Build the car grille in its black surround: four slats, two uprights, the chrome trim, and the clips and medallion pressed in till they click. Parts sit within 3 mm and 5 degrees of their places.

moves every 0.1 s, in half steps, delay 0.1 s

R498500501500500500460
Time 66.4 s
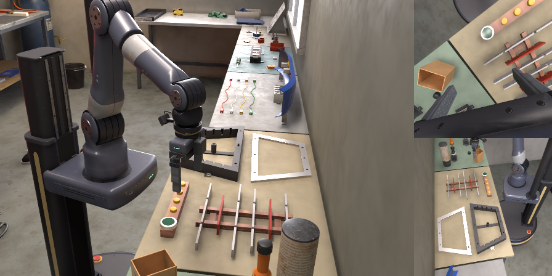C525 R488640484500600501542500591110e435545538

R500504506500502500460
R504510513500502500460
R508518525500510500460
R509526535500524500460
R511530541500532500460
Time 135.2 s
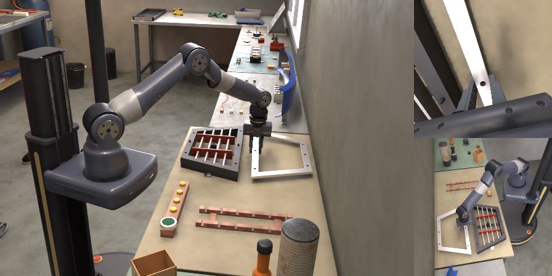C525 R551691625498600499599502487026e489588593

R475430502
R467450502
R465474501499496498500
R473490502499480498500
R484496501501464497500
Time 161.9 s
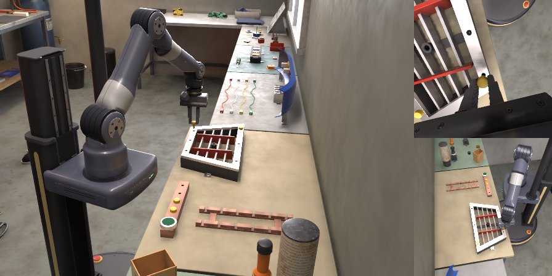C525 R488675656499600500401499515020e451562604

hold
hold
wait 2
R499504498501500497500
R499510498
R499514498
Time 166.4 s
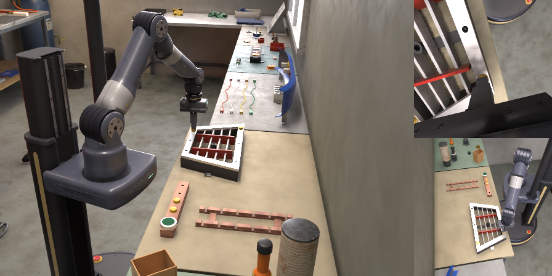C525 R488681657500600500401500516000e453565607

R499516498
R499506498
R500498500500500500539
R500488500
R499476496
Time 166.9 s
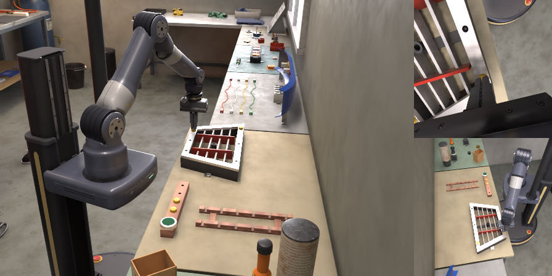C525 R488681657500600499401500516007e453565607

R496472482
R498478467
R497486444
R494492422
R490498402
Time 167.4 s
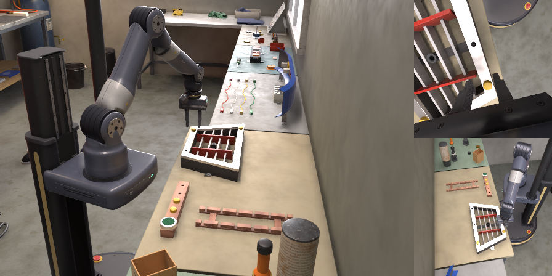C525 R488676648500600500401500516039e451560601

R490500390
R490500385
R491500387500500500500
R489500386
R489498386
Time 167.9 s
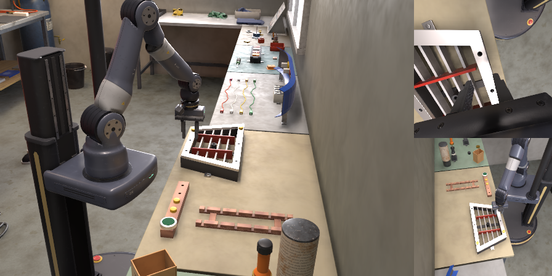C525 R485676618500600501401500516039e447551585

R491498387
R491500387
R491500387
R490500385
R490500384
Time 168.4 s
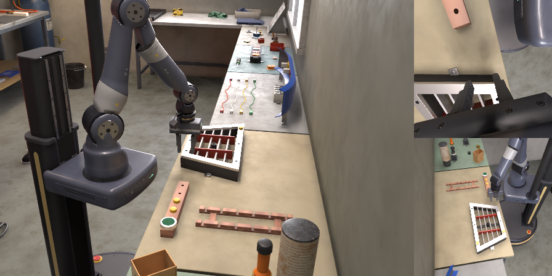C525 R482676588500600501401500516039e443545569

R492500383
R490500385
R490500384
R490502385498502501500
R493506387
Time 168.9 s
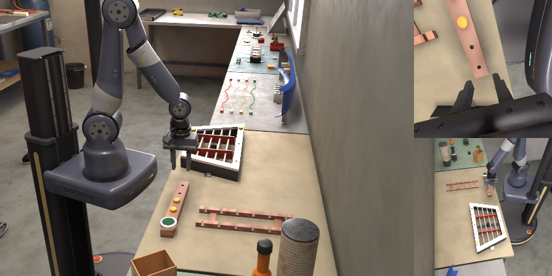C525 R479676557500600502401500516039e438543557

R492512396498500501500
R493518412
R496520436
R499518458
R500512475
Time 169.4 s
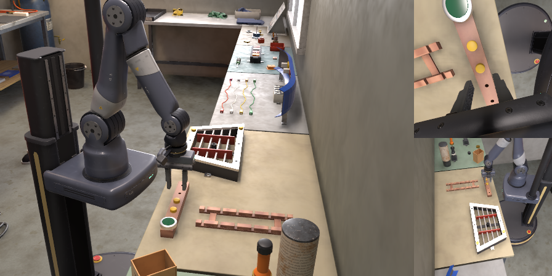C525 R477680535500600502401499517039e442545547

R500508487
hold
hold
hold
R499506498
R499516498
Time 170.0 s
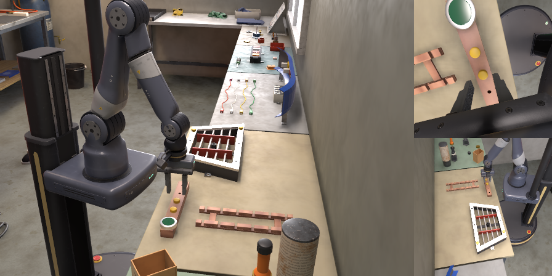C525 R477682532500600501401499517039e445546545

R499528498
R498532501
R498528501
R500520500
R499510498
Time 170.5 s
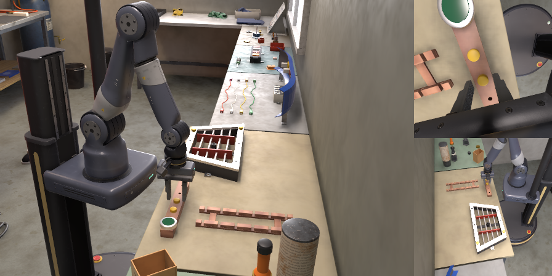C525 R477689532499600501401499517039e454550541

hold
hold
R500500500500500500461
hold
hold
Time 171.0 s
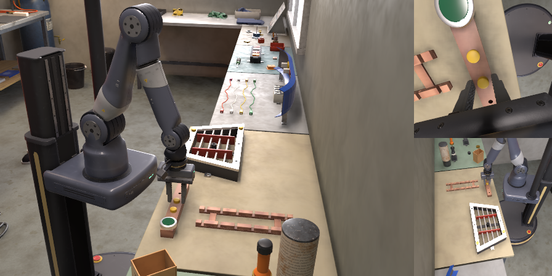C525 R477690532499600501401499517025e455550541

hold
hold
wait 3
R498488501
R498474501
R498456501
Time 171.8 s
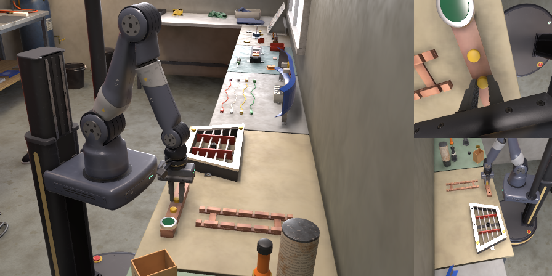C525 R477688532499600501401499517020e453550541

R501442504
R500434519
R500438540
R503454568
R505474593
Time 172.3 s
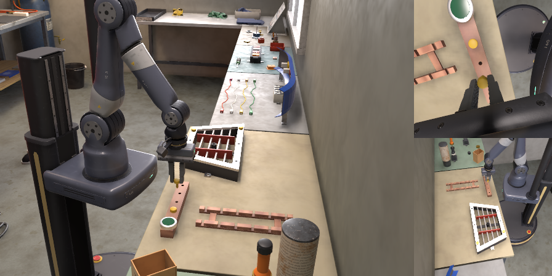C525 R477673538500600500401500517020e436543550

R505488608
R506496611
R507500613
R505502614
R505502614
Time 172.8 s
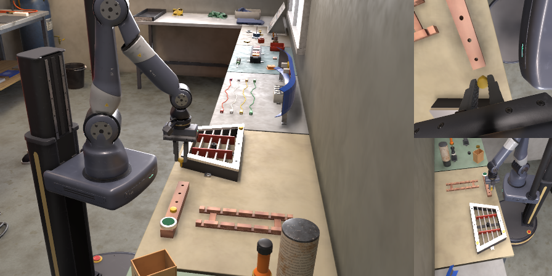C525 R479670567499600500401499517020e431542558

R505502614
R505504614
R504506610
R505512601
R504518585
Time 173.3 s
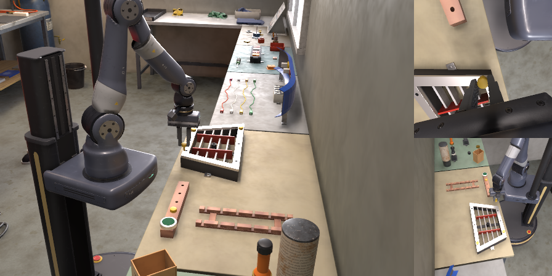C525 R480671597499600500401500517020e438544569

R503520562
R503518541500500500500
R500512521
R499506511
hold
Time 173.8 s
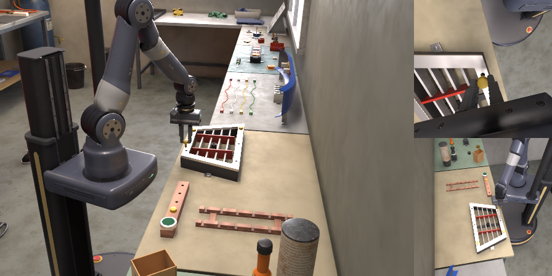C525 R481675610499600499401499516020e444548579

R500500500
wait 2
R499506498502500499500
R499512496
R499514496
R499516498
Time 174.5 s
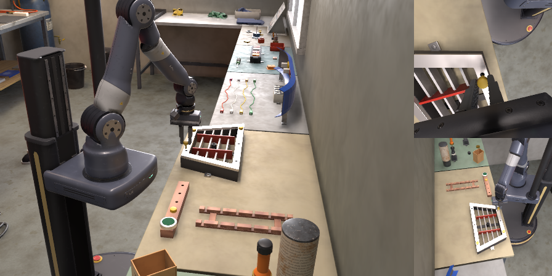C525 R481677611500600500401499517020e445548580

R497520499
R497522499
R499518498
R499514498
R499510498
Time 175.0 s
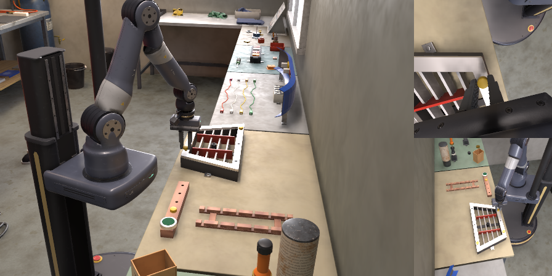C525 R481682611500600500401499516020e449551583

R500506500
hold
hold
R499502498500500500510
R499502498500500500508
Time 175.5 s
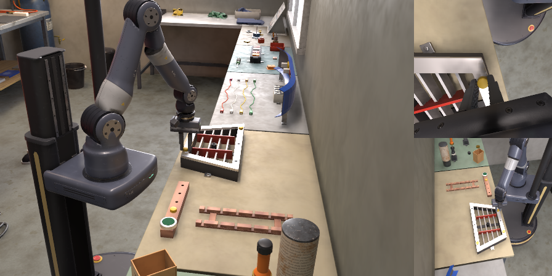C525 R481684611499600500401499517020e450551583

hold
hold
R499490498
R500476500
R500474500
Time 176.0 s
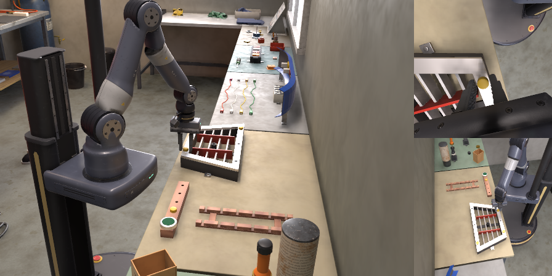C525 R481683610499600500401499517028e450551583

R500486500500502500500
hold
hold
hold
R497498497500500500472
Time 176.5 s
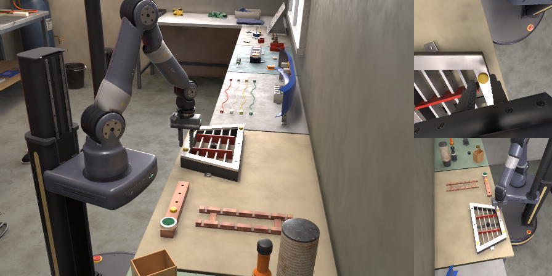C525 R481680611499600500402499517028e447550582

hold
R499500498
hold
hold
hold
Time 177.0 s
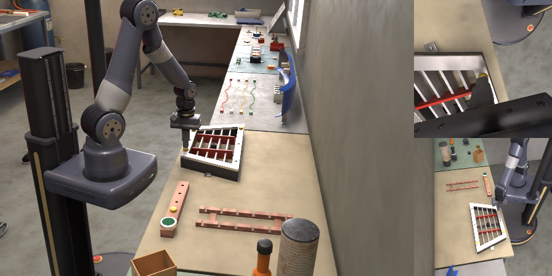C525 R481680611499600500402499517000e447550582

R499502498
R499508498
R499510498
hold
hold
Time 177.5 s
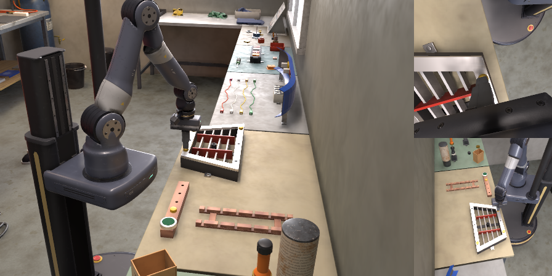C525 R481681611499600500402499517000e448550582

R499512498
R497520499
R498526501
R497532499
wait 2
R499522498
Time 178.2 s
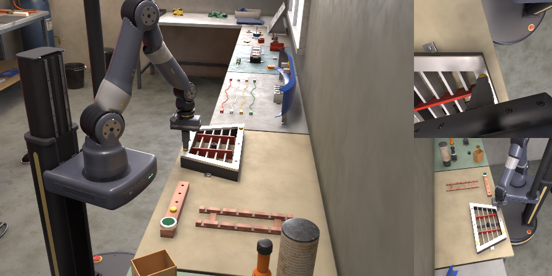C525 R481681611500600500402500517000e449550583

R499514498
R497506499
R497498499500500500539
R499490498
R499480498
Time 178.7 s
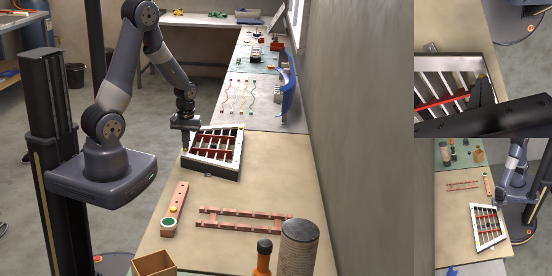C525 R481681611499600500402499517005e448550582

R498474488
R498478473
R497486453
R495492432
R493496414
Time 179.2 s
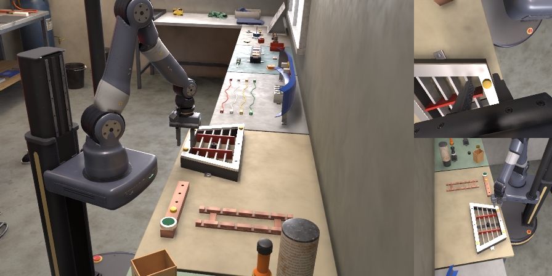C525 R481676603499600500402499517039e444547576

R493498401
R493500393
R492500391
R494500391
R494500389
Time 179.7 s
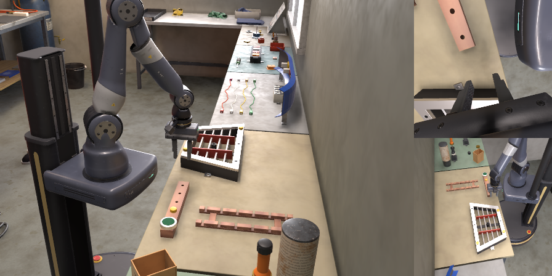C525 R479676576499600501402499517039e440544564

R492500391
R492500391
R492502391
R492502391
R492504391
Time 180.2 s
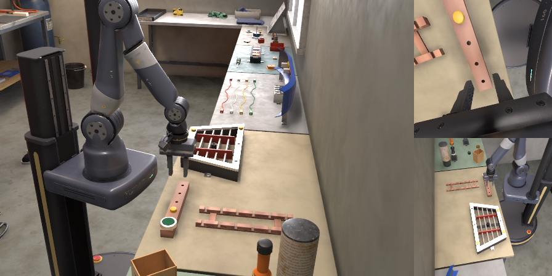C525 R477676548499600501402499517039e437543554

R493508393
R495514407
R496518423
R496520447
R499516465
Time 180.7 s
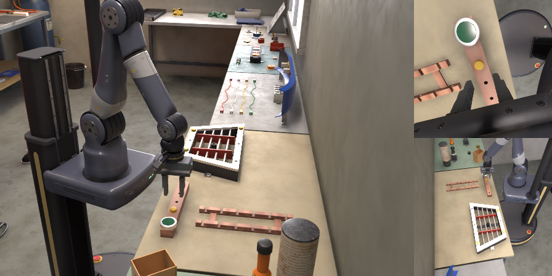C525 R475679524500600501402499518039e441545543

R500512479500500500500
R499506490
R499502496
hold
hold
R500508500
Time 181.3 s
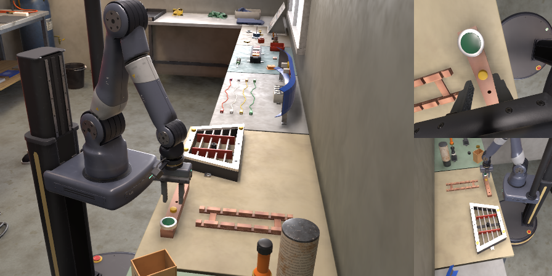C525 R475682520500600502402499518039e445547539

R500516500
R499526498
R497532499
R498528501
R500520500
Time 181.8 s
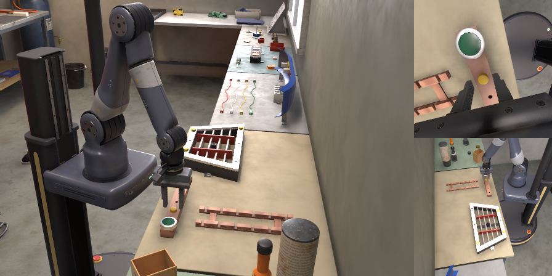C525 R475688520500600501402499518039e451550534

R500510500498500501500
hold
hold
R498498501500500500461
hold
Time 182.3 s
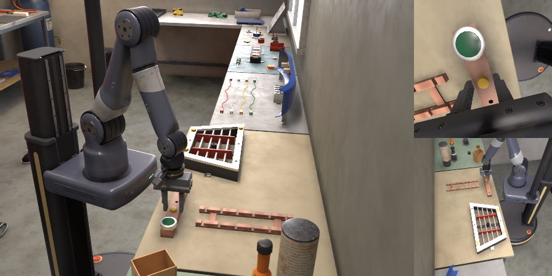C525 R475690520499600501402499518039e453551534

hold
hold
hold
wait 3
R499490498
R499478498
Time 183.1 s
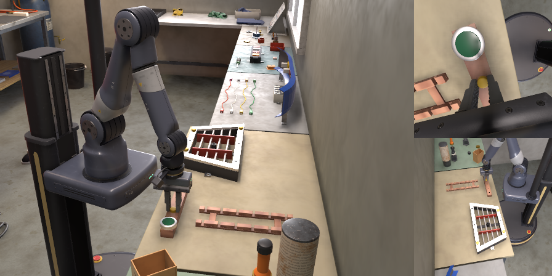C525 R475689520499600501402499518020e453551534

R500458500
R503444503
R511436515
R522436531
R537450551
